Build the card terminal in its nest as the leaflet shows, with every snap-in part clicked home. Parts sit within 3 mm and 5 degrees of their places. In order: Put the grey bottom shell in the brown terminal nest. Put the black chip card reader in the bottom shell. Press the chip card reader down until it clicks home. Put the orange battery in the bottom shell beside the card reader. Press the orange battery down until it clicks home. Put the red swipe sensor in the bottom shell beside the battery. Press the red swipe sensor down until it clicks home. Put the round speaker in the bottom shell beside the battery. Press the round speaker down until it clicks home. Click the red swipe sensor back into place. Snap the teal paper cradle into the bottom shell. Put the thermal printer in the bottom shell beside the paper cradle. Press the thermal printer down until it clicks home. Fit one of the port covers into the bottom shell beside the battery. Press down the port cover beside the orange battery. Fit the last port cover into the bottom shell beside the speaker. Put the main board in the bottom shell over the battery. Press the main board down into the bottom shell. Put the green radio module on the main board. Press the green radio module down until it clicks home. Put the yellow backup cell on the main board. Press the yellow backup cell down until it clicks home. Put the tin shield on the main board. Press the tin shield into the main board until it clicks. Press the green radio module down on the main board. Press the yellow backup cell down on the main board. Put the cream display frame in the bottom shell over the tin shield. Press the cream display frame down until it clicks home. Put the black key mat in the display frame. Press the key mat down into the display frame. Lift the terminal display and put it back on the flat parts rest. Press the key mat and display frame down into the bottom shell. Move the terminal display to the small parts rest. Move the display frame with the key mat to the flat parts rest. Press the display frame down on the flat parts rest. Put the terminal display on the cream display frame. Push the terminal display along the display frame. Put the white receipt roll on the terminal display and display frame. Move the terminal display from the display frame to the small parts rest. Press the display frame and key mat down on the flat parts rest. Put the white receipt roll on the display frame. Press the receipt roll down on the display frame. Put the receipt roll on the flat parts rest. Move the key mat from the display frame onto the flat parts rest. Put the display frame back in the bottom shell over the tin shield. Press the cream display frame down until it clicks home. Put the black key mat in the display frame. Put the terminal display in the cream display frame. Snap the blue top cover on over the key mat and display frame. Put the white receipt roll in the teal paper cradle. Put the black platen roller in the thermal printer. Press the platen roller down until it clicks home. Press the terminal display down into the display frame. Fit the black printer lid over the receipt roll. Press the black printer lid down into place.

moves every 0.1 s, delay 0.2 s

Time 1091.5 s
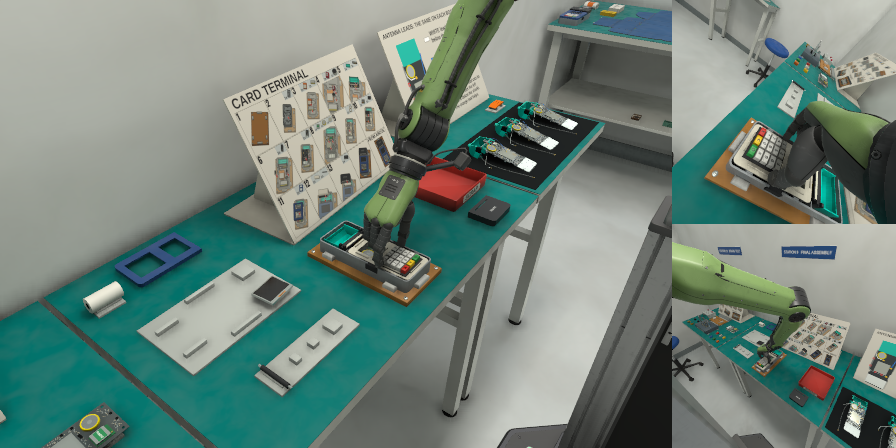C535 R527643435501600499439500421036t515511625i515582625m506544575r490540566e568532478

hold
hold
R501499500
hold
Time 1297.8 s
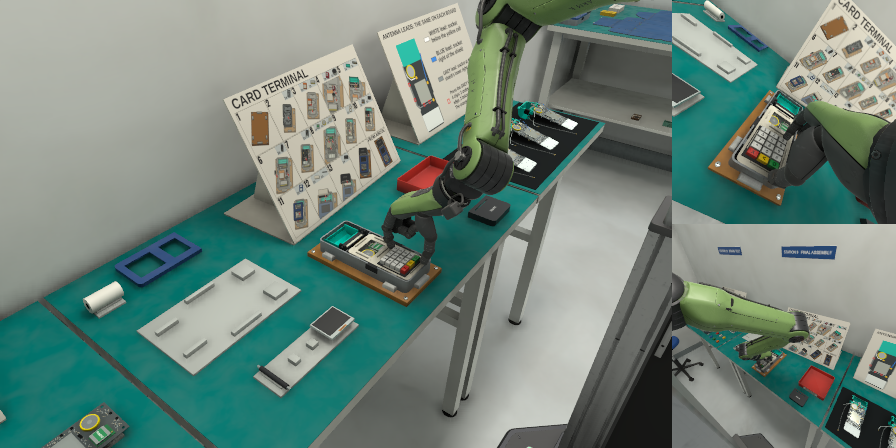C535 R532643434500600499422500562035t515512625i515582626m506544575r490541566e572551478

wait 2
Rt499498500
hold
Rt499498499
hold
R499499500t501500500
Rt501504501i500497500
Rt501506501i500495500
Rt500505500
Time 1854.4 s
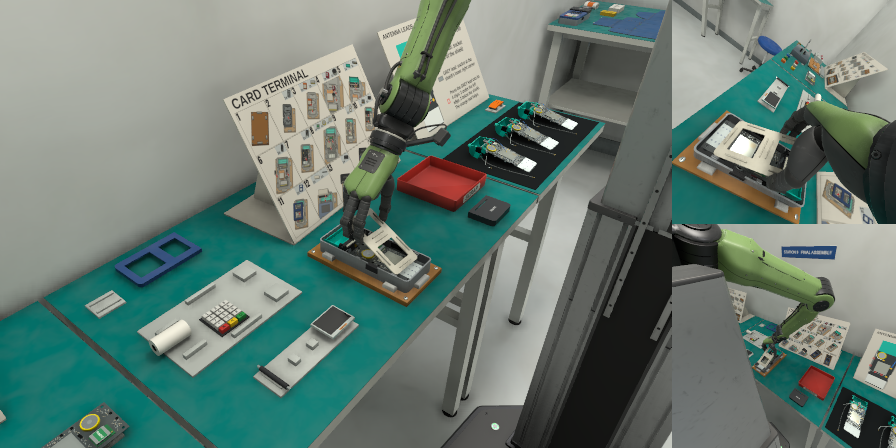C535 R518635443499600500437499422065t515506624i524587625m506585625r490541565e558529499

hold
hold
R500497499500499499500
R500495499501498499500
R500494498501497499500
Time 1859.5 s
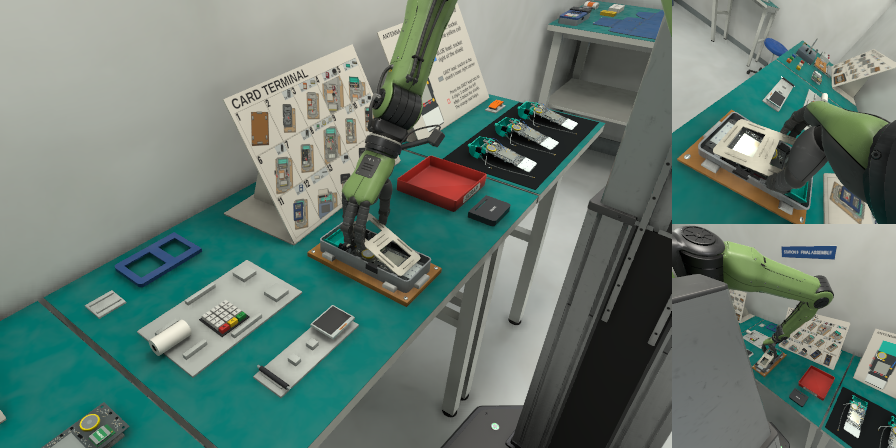C535 R518637443504600499440502420065t515506624i524588625m506585625r490541565e551529499

R500500500
hold
hold
R500498500499500498500
R500496499498500497500
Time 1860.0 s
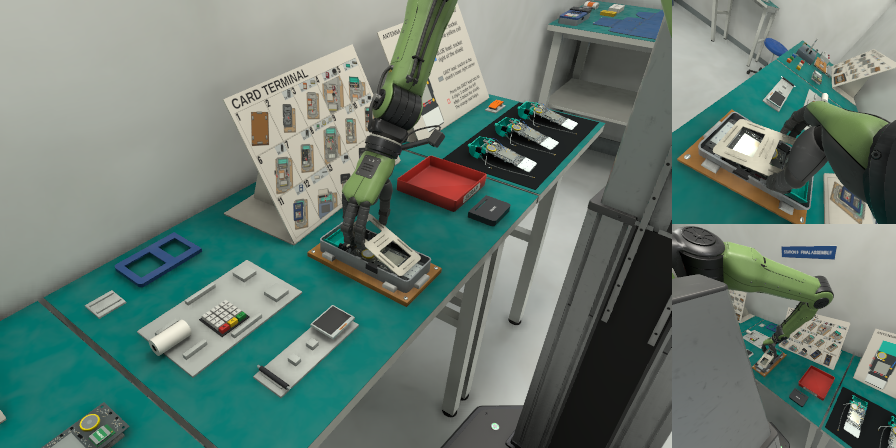C535 R518637443504600499440502420065t515506624i524588625m506585625r490541565e551529499

R500497499
hold
hold
hold
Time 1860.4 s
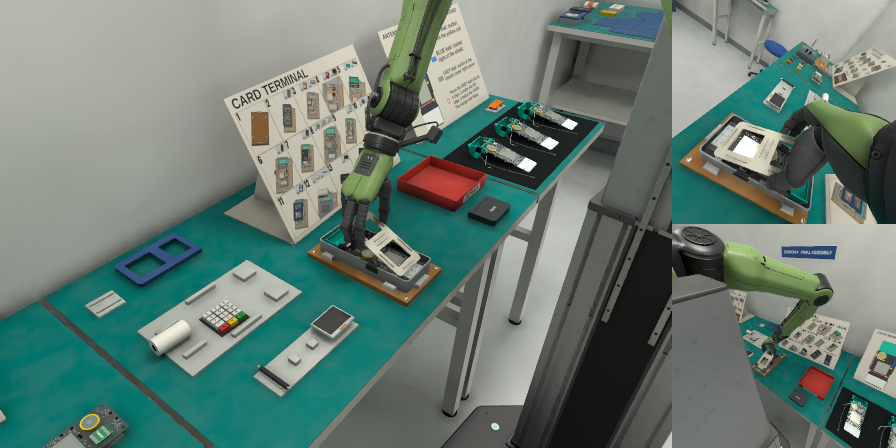C535 R518636443507600497440502420065t515506624i524588625m506585625r490541565e549528499

R500501500
R500502500
R500503500
hold
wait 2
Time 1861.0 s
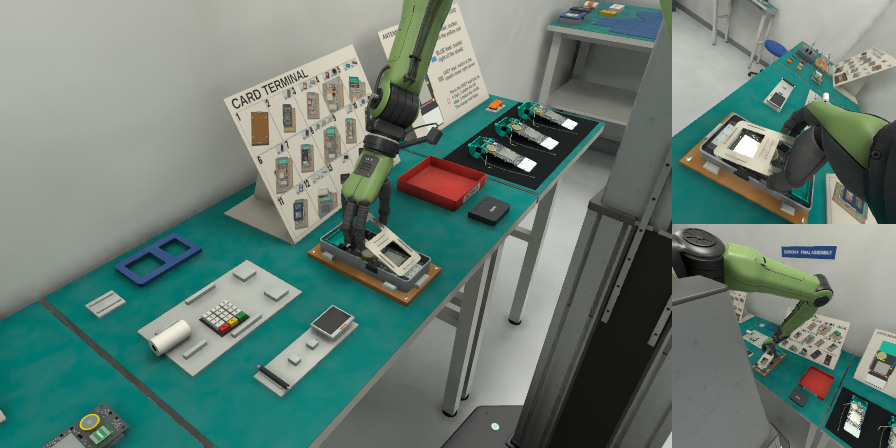C535 R518637443507600497440502420065t515506624i524588625m506585625r490541565e549528499

hold
R500502499e497501500
R500503499
R500503500
hold
R501501500
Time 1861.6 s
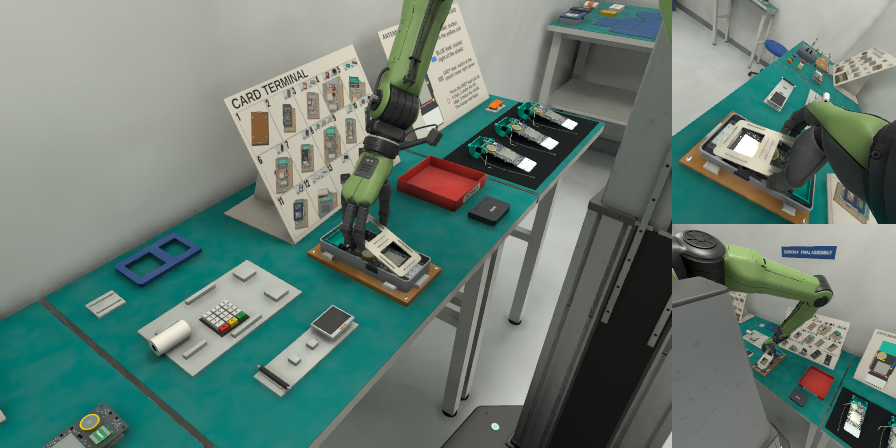C535 R518638443507600497440502420065t515506624i524588625m506585625r490541565e549529499

hold
hold
hold
R500498500499500498500
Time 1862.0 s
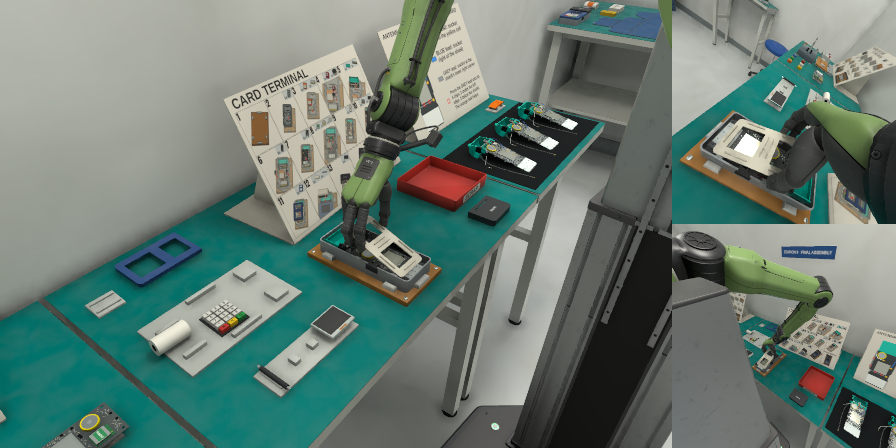C535 R519638443507600497440502420065t515506624i524588625m506585625r490541565e549530499

R500497499499500497500
R500498499499500498500
hold
hold
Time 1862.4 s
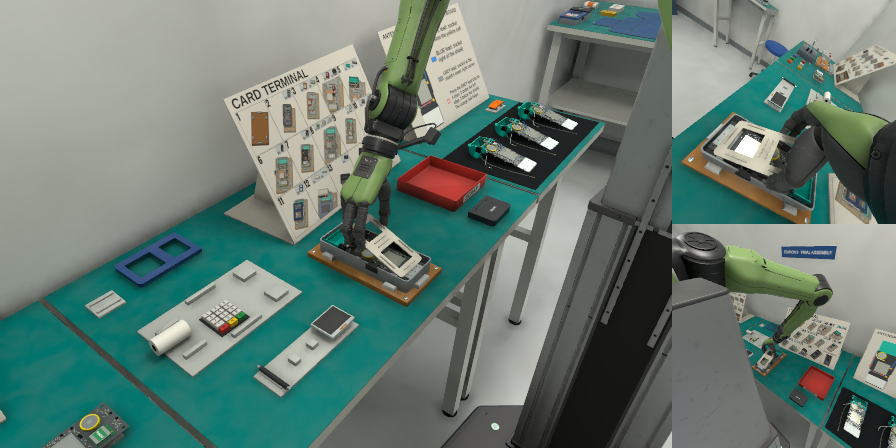C535 R519637443509599496440503420065t515506624i524588625m506585625r490541565e548528499

hold
hold
R500501500
R500502500
R500503500
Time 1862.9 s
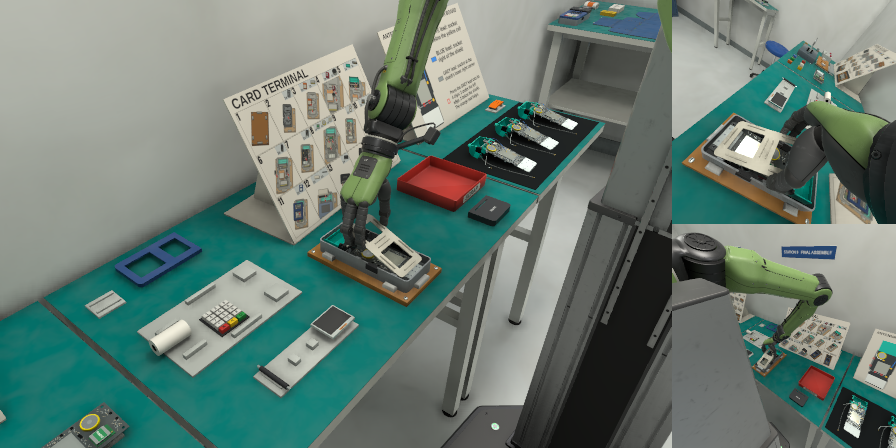C535 R519637443510599496440502420065t515506624i524588625m506585625r490541565e547528499

hold
hold
hold
hold
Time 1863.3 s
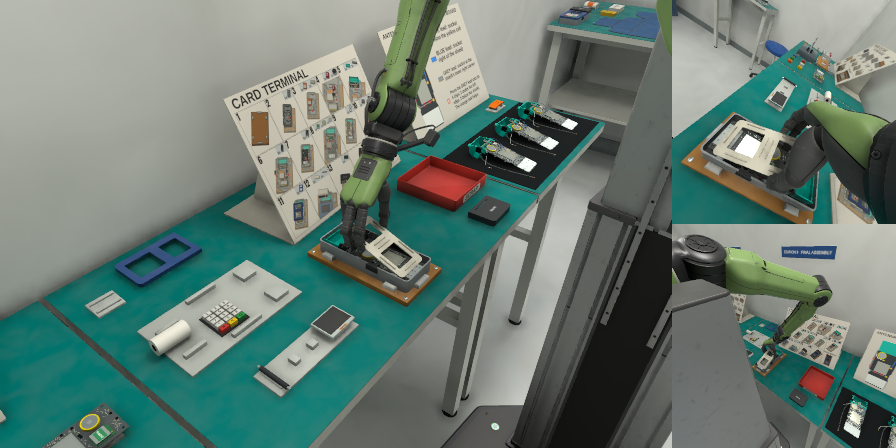C535 R519638443509599496440502420065t515506624i524588625m506585625r490541565e547529499

hold
R501501500
R501502500
R500503500
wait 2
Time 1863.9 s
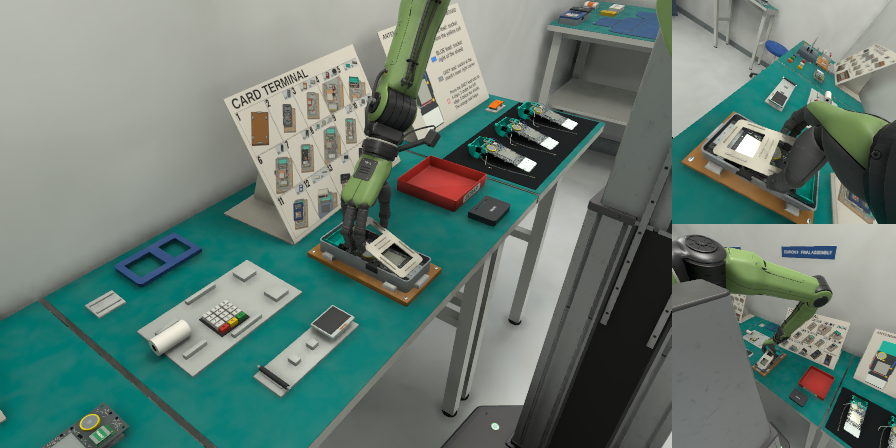C535 R519639443509599496440502420065t515506624i524588625m506585625r490541565e548530499

hold
R501498499499500499500
R501497499499500498500
R501498499499500498500
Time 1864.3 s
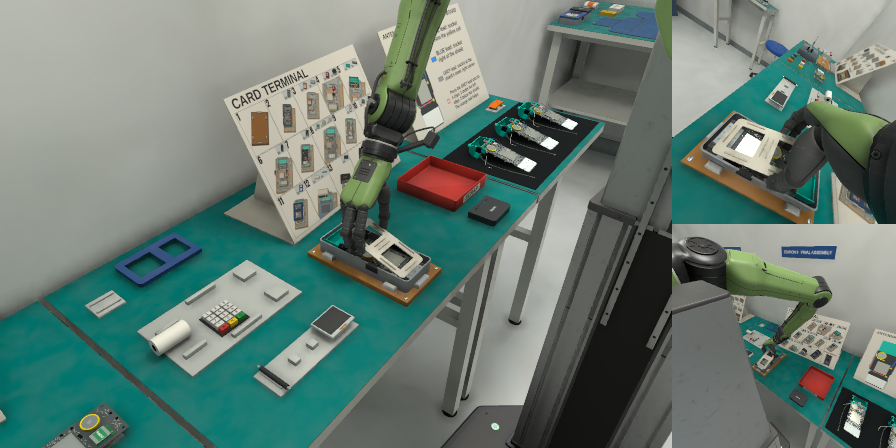C535 R519639443509599496440502420065t515506624i524588625m506585625r490541565e548530499

R500499500
hold
hold
hold
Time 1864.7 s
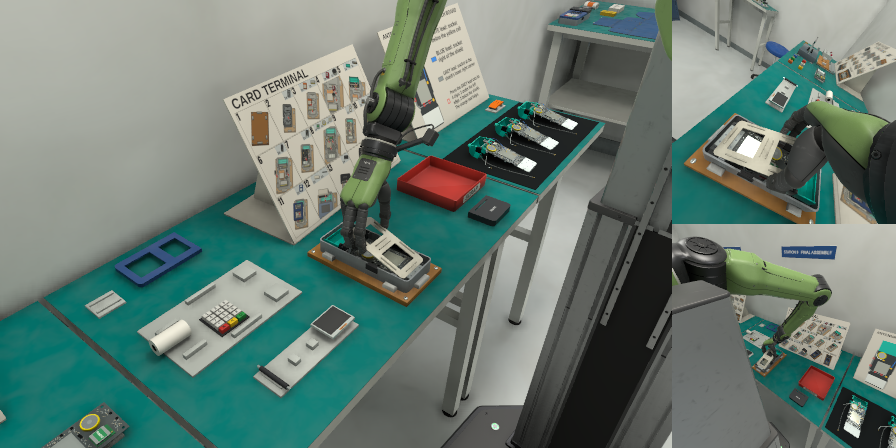C535 R519638442512599494440503420065t515506624i524588625m506585625r490541565e546529499

R500500499
R500501499
R500502500
R500502500
hold
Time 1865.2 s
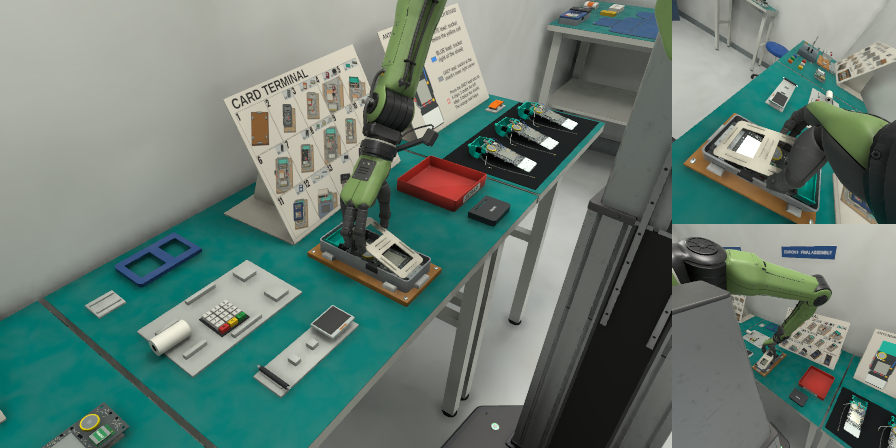C535 R519639442512599494440503420065t515506624i524588625m506585625r490541565e546529499

hold
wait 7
R501501500
R501502500
R500503500
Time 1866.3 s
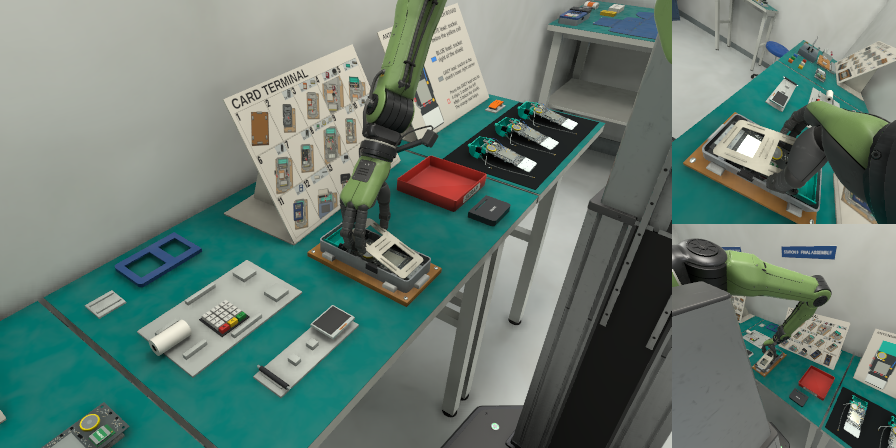C535 R519639442512599494440503420065t515506624i524588625m506585625r490541565e546530499

R500504500
R500504500
R500504500
R500503499
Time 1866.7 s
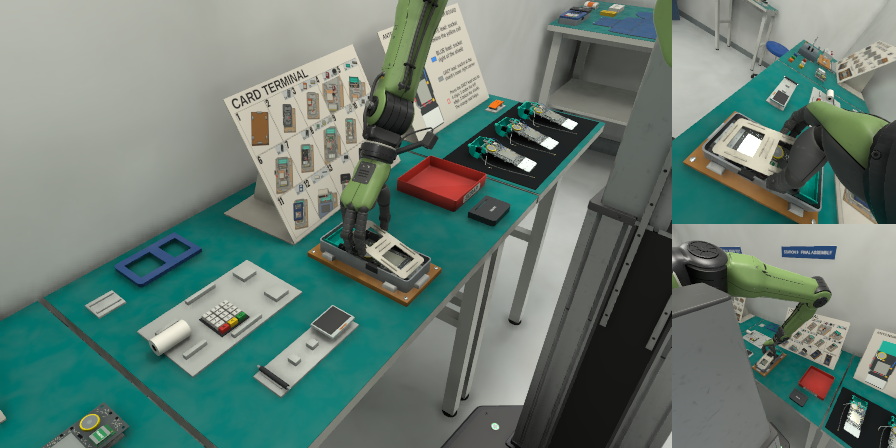C535 R519640443512599494440503420065t515506624i524588625m506585625r490541565e546531499

R500502499
R500501500
hold
hold
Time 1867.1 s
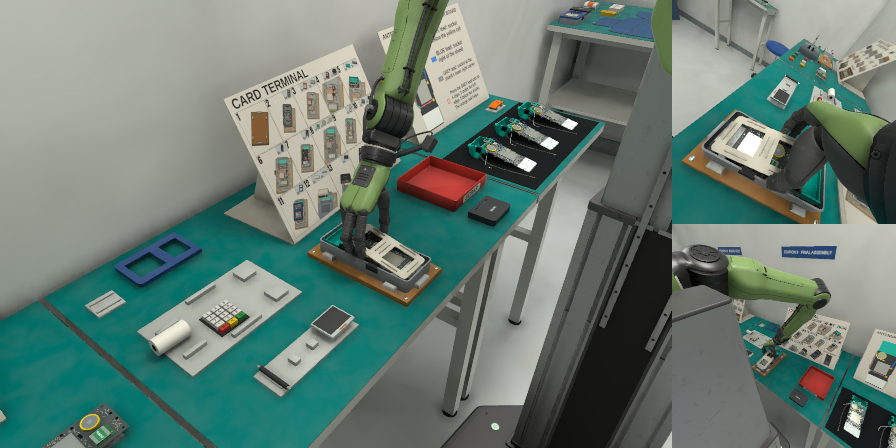C535 R519642442512599494440503420065t515506624i524587625m506586625r490541565e546532499

hold
R501500498
R502500497
R503500497
R503500498
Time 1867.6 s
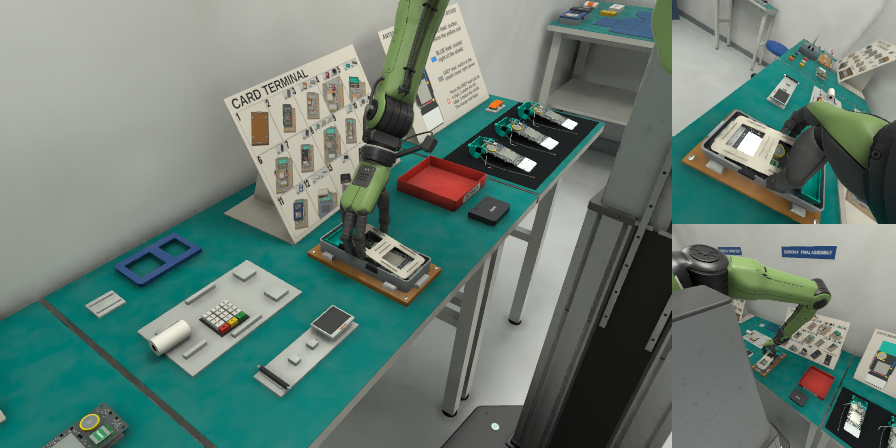C535 R519642442512599494440502420065t515506624i524587625m506586625r490541565e546533499

R502500499
hold
hold
hold
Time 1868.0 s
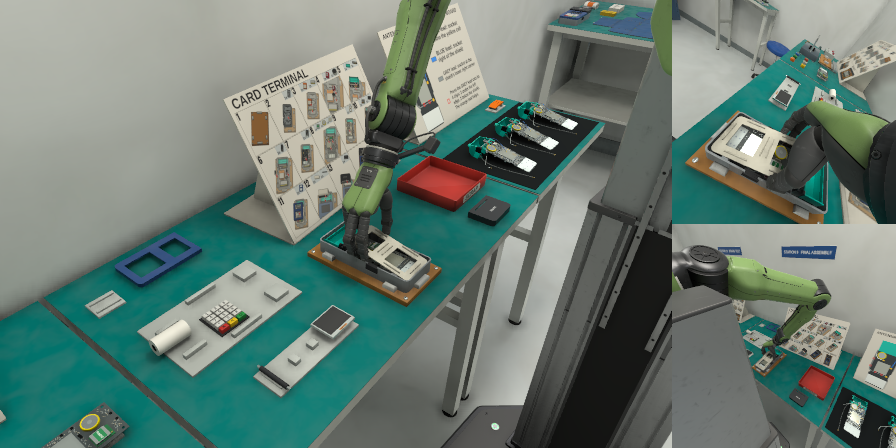C535 R520642441512599494440503420065t515506624i524587625m506586625r490541565e547533499

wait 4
R500500499
R501500499
hold
hold
hold
Rt500502500i500498500
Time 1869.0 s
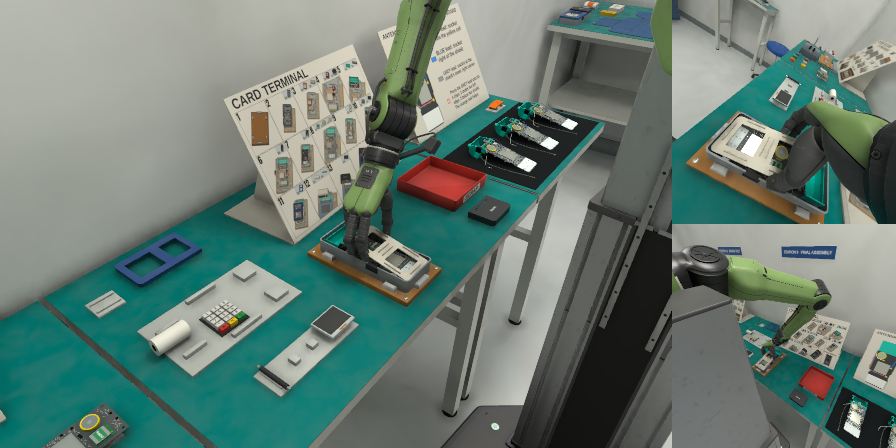C535 R520642441512599494440502420066t515506624i524588625m506586625r490541565e547533499

Rt499500500i500499500
R500500499t500498500i500502500m500502500
Rt500497500i500503500m500503500
Rt500496500i500504500m500505500
Rt500493500i500507500m500508500
Rt501493500i500507500m500509500r500500501
hold
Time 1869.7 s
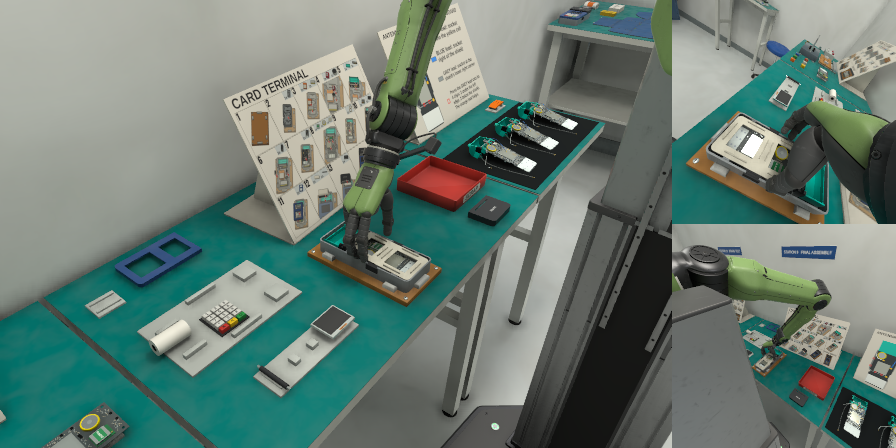C535 R520642441512599494440502420074t514502624i524592625m506590625r490541565e547533499

hold
Rr500499500
Rt500501500
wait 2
R500498500
R500492500e501493500
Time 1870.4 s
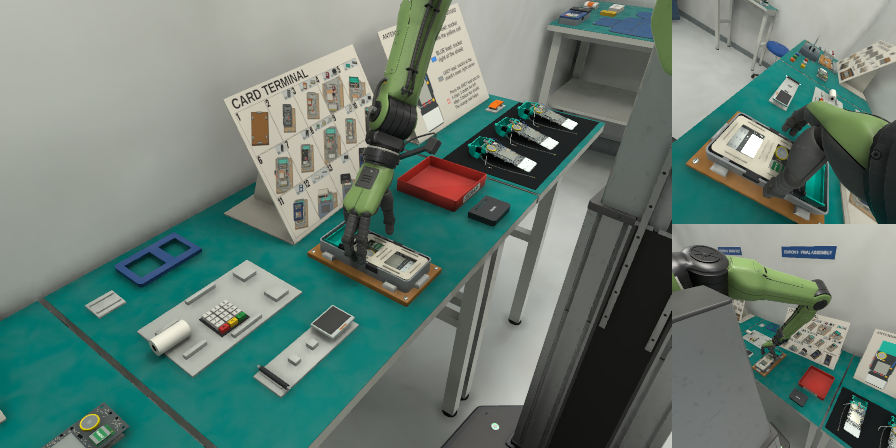C535 R520642441512599494440502420086t515497624i524598625m506597625r490540566e547533499

R500486500e502487500
R500484500e502485500
R501490500
R501497500500501500500
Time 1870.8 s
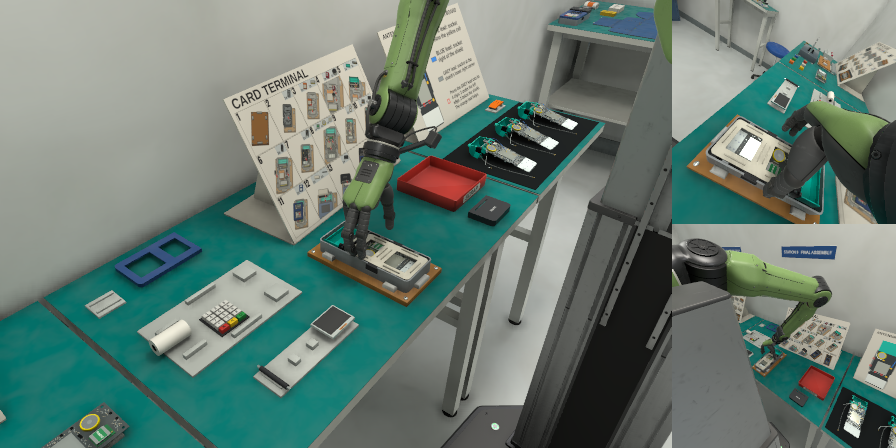C535 R520638441512599494440502420086t515497624i524598625m506597625r490540566e547530499

hold
R499500500
hold
hold
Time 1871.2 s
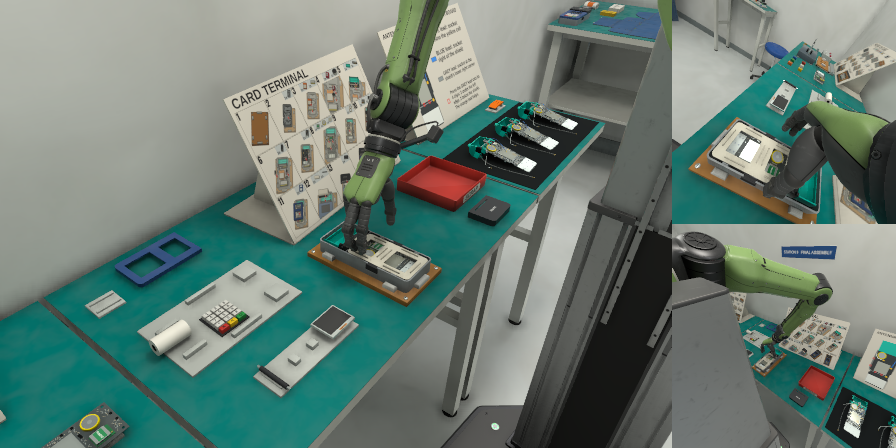C535 R520636441512599494439502421086t515497624i524598625m506598625r490540566e547528499

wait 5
R500498500
R500496500
R501495500
hold
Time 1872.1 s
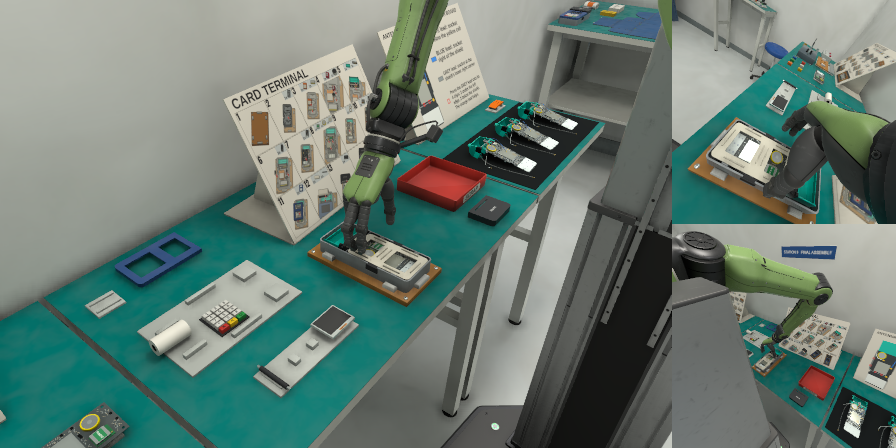C535 R520636441512599494439502421086t515497624i524598625m506598625r490540566e547528499

hold
R500500500
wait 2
R505504497502500504500t500507500i500494500m500494500
R510509494503500507500t500514500i500487500m500487500
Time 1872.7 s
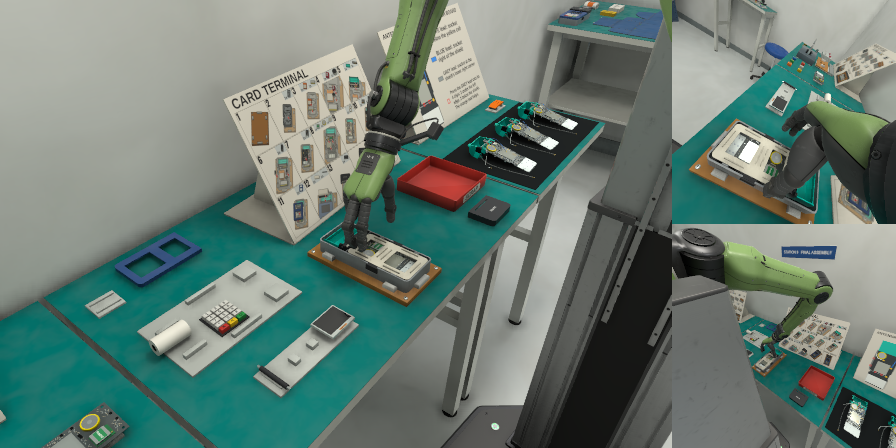C535 R520635441512599494439502421086t515497624i524598625m506598625r490540566e547526499

R513511490503501508500t500513500i500487500m500487500
R513510490503501507500t500512500i500487500m500488500
R508506493503500504500t500512500i500487500m500488500
Rt499500500i500499500m500499500
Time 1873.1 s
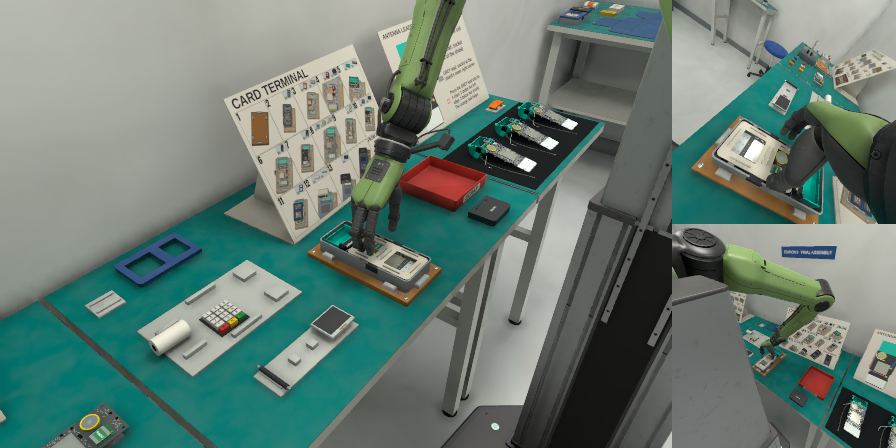C535 R523638439504600497439500421062t515508624i524586625m506586625r490540566e556533500

R499500499500500500500t500509499i499496499m500496499r500500499
Rt500501500i500497500m500497500r500500501
Rt500503500r500500501
Rt500502501i500497501m500496501
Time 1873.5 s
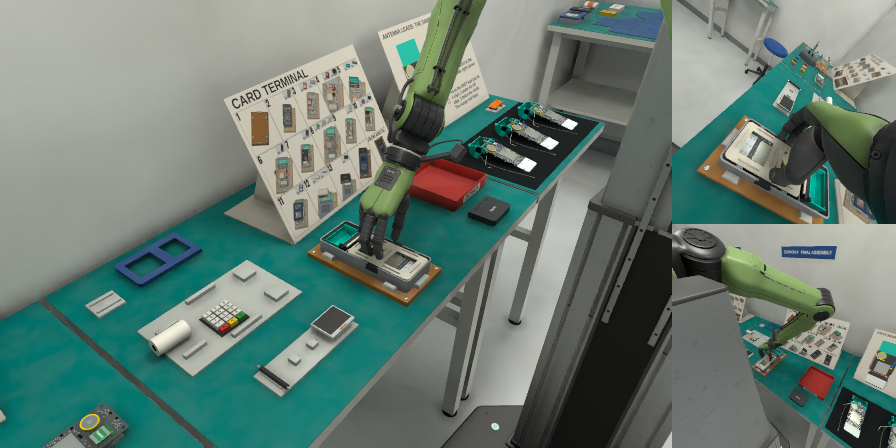C535 R525640438500600500439500421046t515516624i523578625m506578625r490540565e561536500

Rt501512498i499495499m500495499r500500499
Rt500501500i500499500m500498500r500501500
Rt500498500
hold
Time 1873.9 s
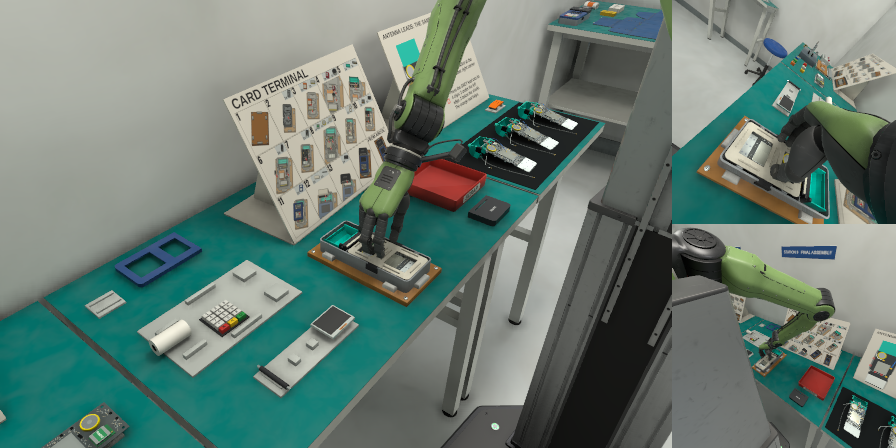C535 R525640438500600499439500421033t515523624i523572625m506572625r490540566e561536500

hold
Rr500499500
hold
hold
R500501500
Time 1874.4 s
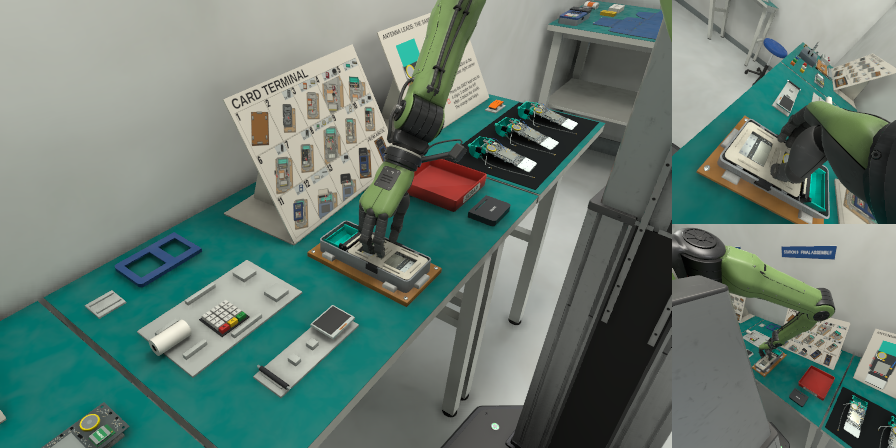C535 R525640438500600499439500421035t515521624i524572625m506572625r490540566e561536500

R500502500
R500503500e500504500
R500504499
R500505499e499505500
R500505500
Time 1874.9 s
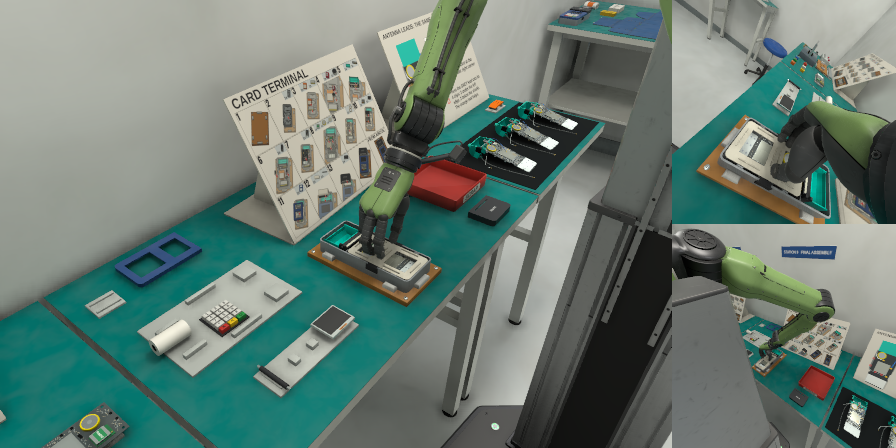C535 R525641438500600499439499421035t515521624i524572625m506572625r490540566e561537499

R500505500e499505500
R500504500
R501504499e499504500
R500504500
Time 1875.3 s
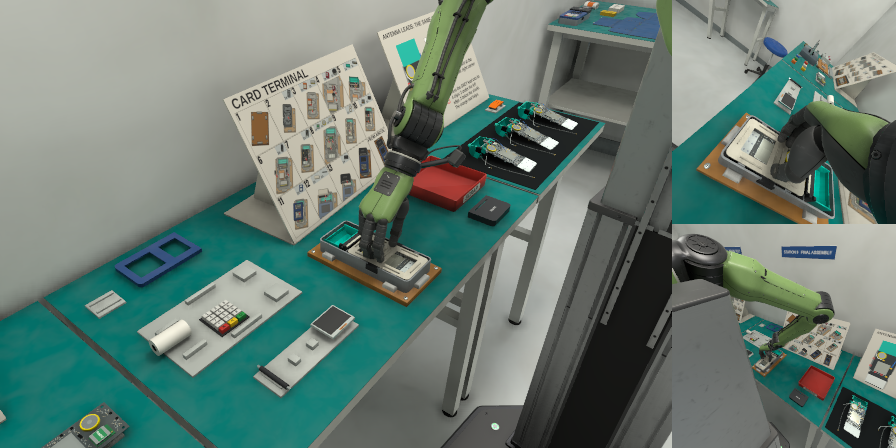C535 R525643438500600499439499421035t515521624i524572625m506572625r490540566e561539499

R500505501
R499500501
hold
hold
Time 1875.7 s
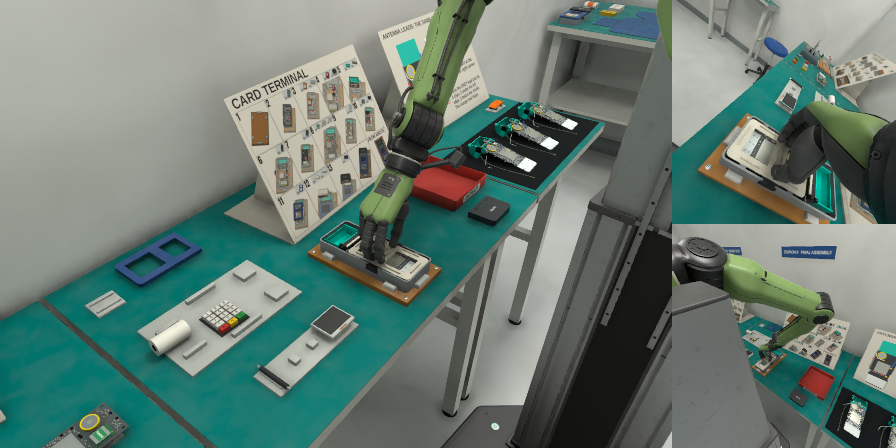C535 R525643437500600499439500421036t514521624i523572625m506572625r490540566e560540500

hold
hold
R500498500e504499499
R500493500e504493499
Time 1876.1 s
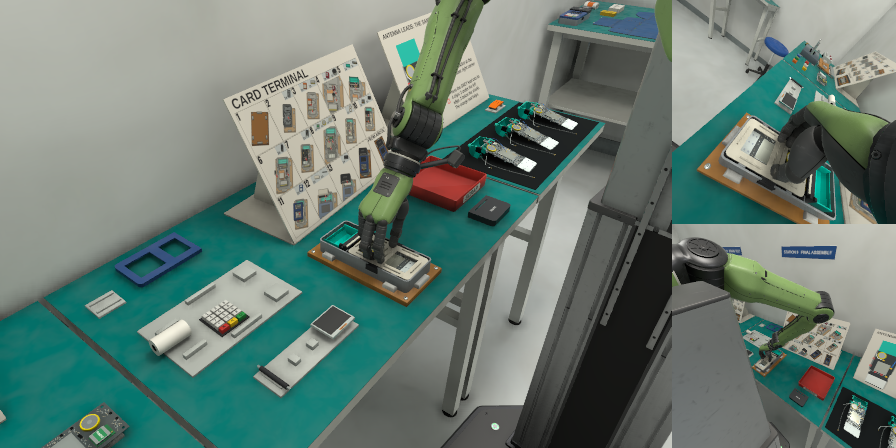C535 R525643437501600500439500421036t515521624i524572625m506572625r490540566e560539500

R500487500e502487500
R501486500e501486500
R501491500
hold
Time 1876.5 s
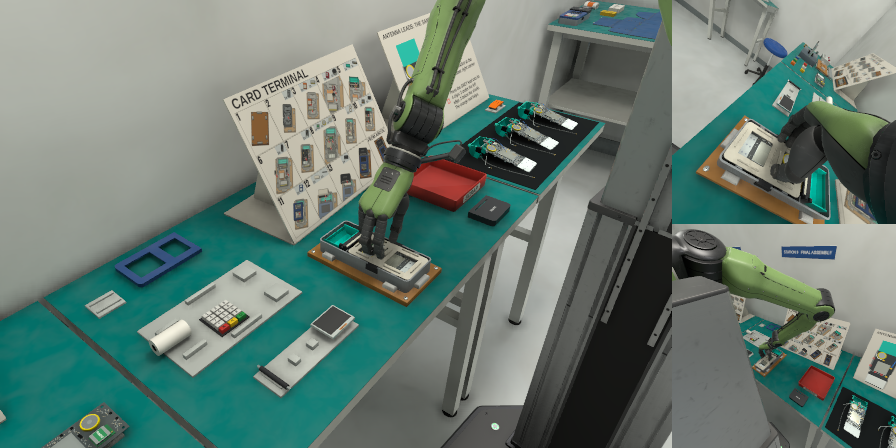C535 R525639437500600499439500421036t515521624i524572625m506572625r490540566e561537500

hold
hold
hold
hold
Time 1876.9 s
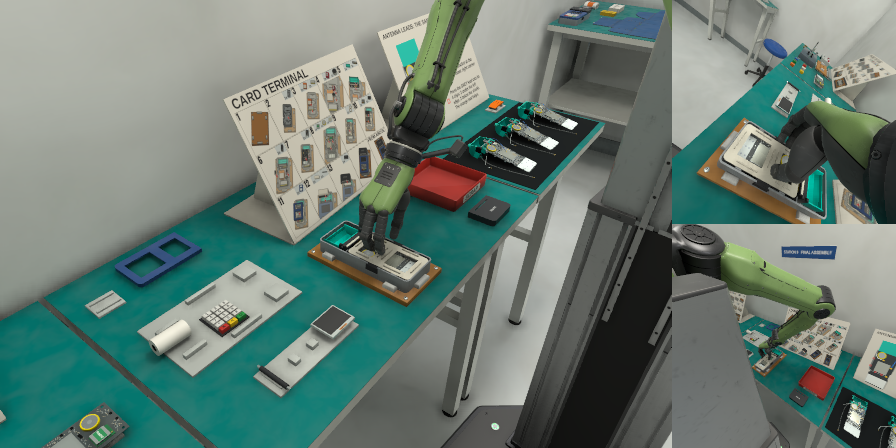C535 R525638438501600499439500421036t515521624i524572625m506572625r490540566e561534500

hold
hold
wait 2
R491496500t500498500i500502500m500503500
R480491500t500496500i500505500m500505500
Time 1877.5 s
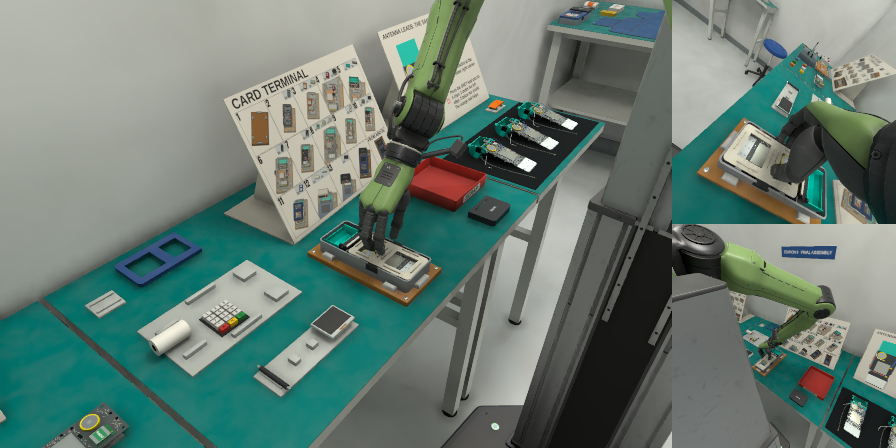C535 R525638437501600499439500421036t515521624i524572625m506572625r490540566e561534500

R466486499t500495500i500505500m500505500
R458482498
R454479496t500496500i500504500m500504500
R455478494500500499500t500496500
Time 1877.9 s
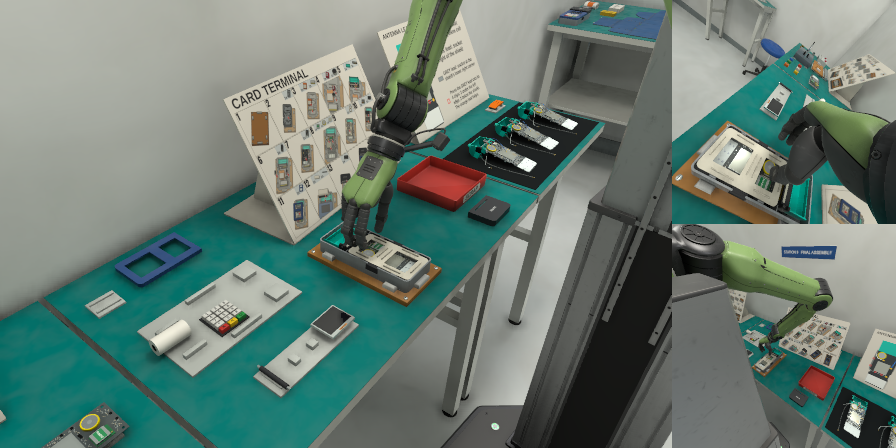C535 R515634437501600499439500421045t515517624i524577625m506577625r490540566e552531499

R457477491t500495500i500505500m500505500
R459476488500501500500
R460474486t500495500i500505500m500505500
R461473484
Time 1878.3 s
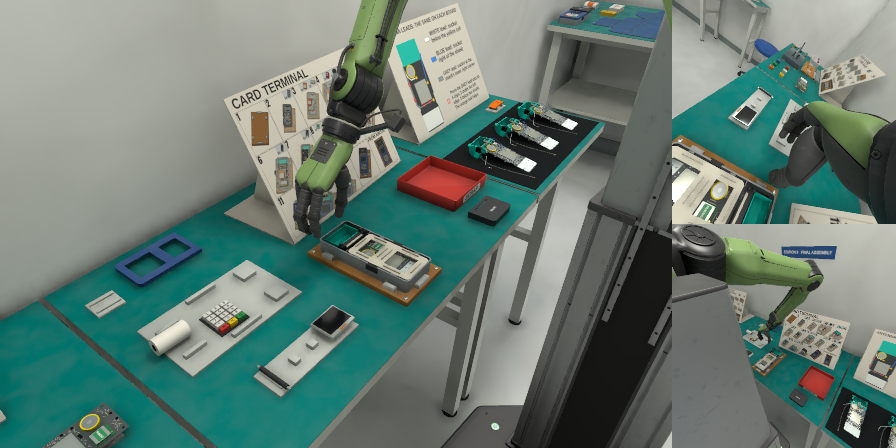C535 R497625434502600499439501421054t515512624i524582625m506582625r490540566e533520493

R462472481
R463471479500501501500
R466470477
R468469475
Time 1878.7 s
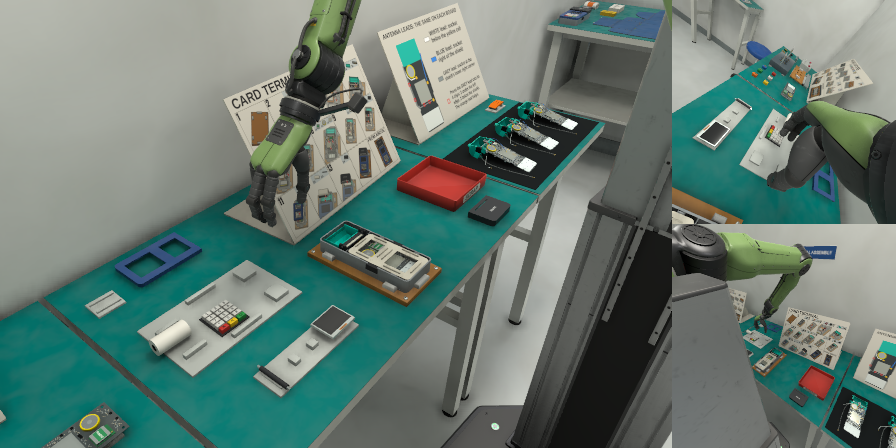C535 R481613427501600499438500422062t515508624i524586625m506586625r490540566e519508484

R469469474
R471469473500501501500
R474469472
R476470472499501501500
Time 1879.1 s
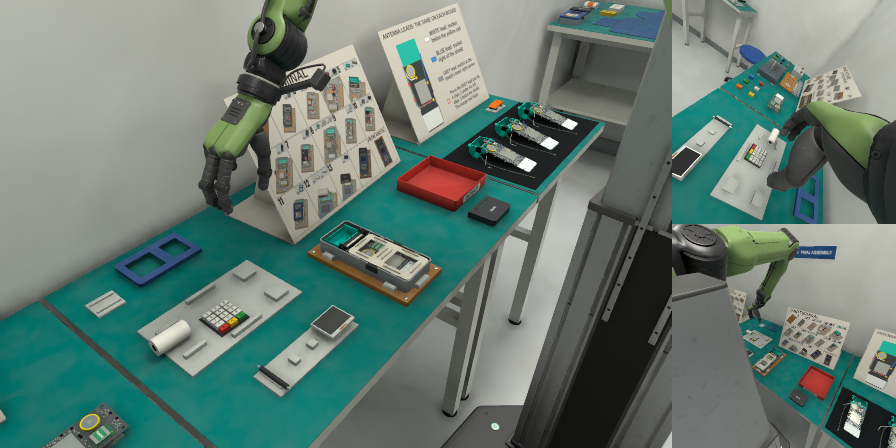C535 R467600416501600499437500422062t515508624i524586625m506586625r490540566e509496472

R482475476
R489482482
R494490490
R498496497
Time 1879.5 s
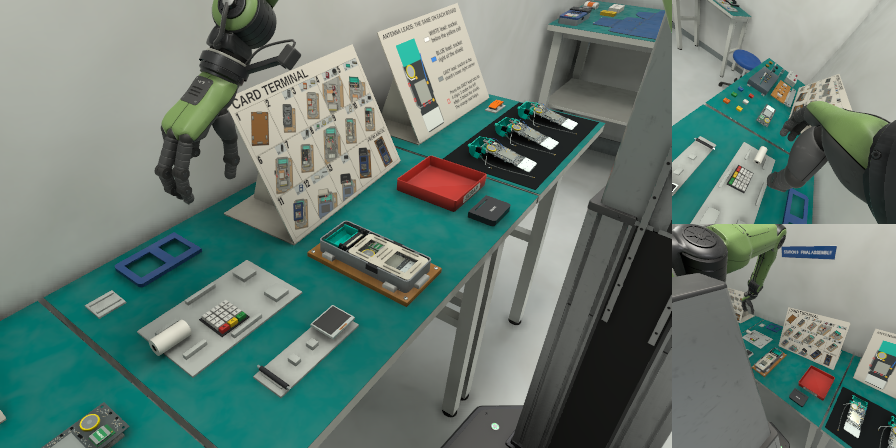C535 R459589405500600498436499423062t515508624i524586625m506586625r490540566e503486461

hold
hold
hold
hold
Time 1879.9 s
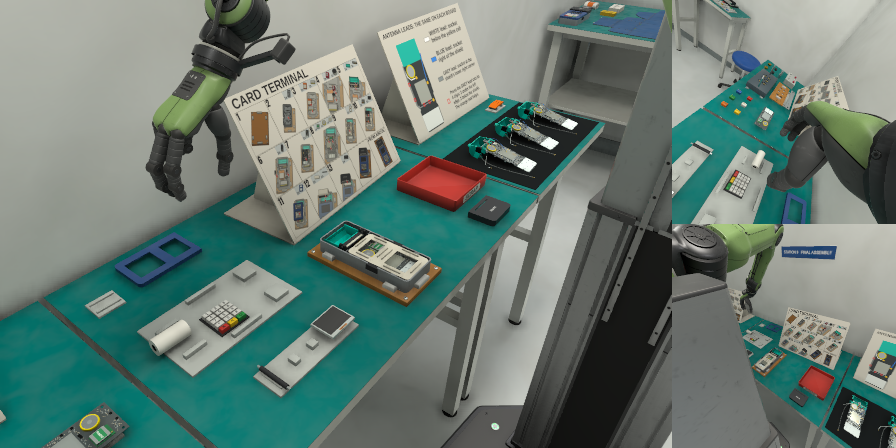C535 R458588404500600498436499423062t515508624i524586625m506586625r490540566e502484458

R501502500
R501507500e500506499
R500513500e499512498
R499518500e499517498
R499522499e499520498
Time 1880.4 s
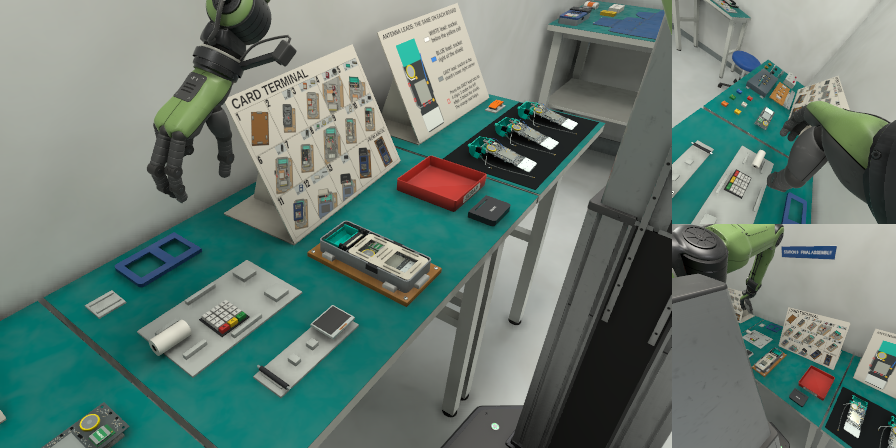C535 R458589404500600498436499423062t515508624i524586625m506586625r490540566e502485458

R500526499e499522497
R500530499e498523495
R500529499e498523496
R499527499499500500500e499523499
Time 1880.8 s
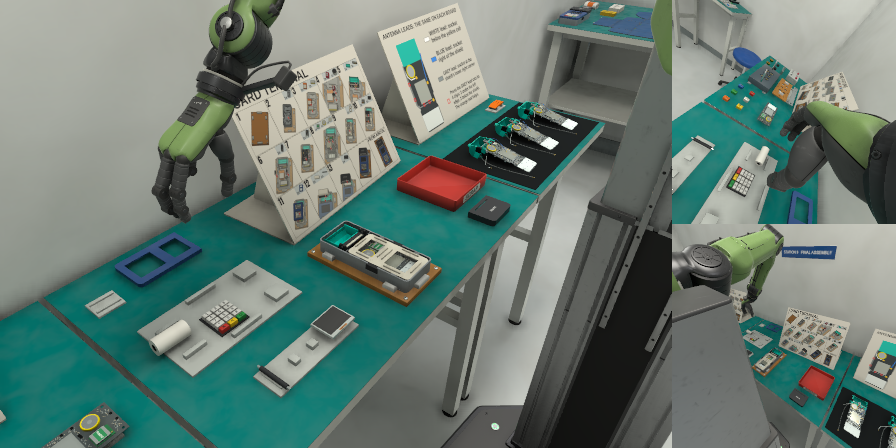C535 R458598404500600499436499423062t515508624i524586625m506586625r490540566e502493458

R499526499e500523499
R499526499e500523500
R499526499e500523500
R499525499e500523500
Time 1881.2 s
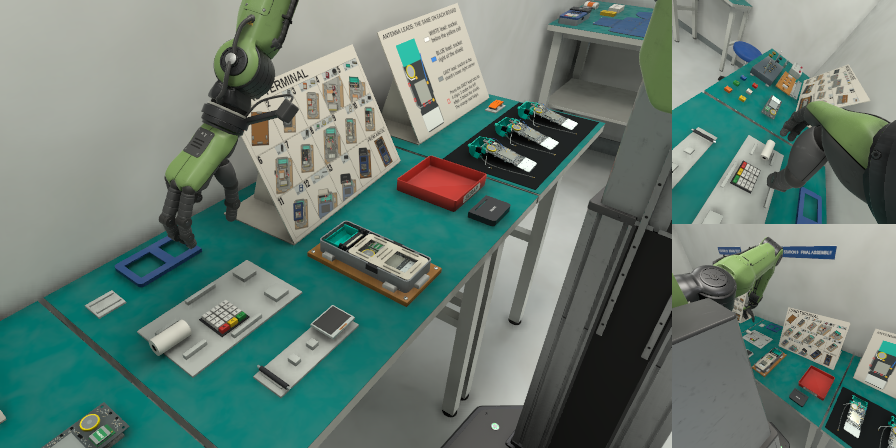C535 R458609404500600500436500424062t515508624i524586625m506586625r490540566e502503457

R499525499e500523501
R499525498e500523501
R499526498e500523499
R499525499e500523500
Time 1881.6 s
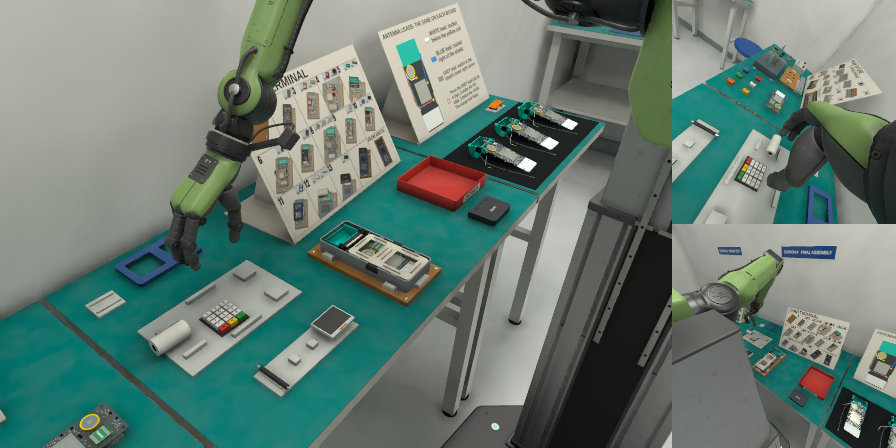C535 R458619404500600500436500423062t515508624i524586625m506586625r490540566e502513457

R499526499e500523500
R499525499e500523500
R499526499e500523500
R499525499e500523501
